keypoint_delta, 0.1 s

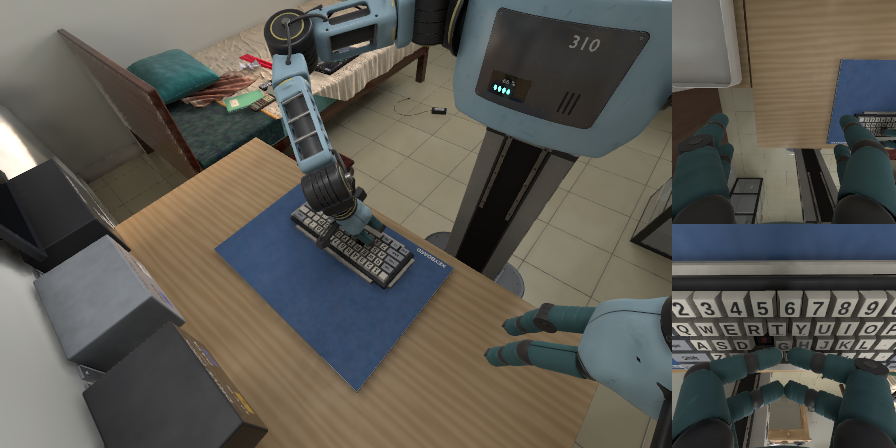R 9 566 425, 26 92 28, -73 0 68, 4, tips 19 -9 109, 19 11 109, -19 8 109, -19 -8 109. L 183 310 46, 0 100 0, -73 0 68, 112, tips 19 66 131, 19 -66 131, -19 -66 131, -19 66 131. Base. Camera 606, -7 79 61, 100 9 0

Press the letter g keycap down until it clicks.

R500499500497499504503499498t500505500i500495500m500497501r500504501 L500500500 B500500500
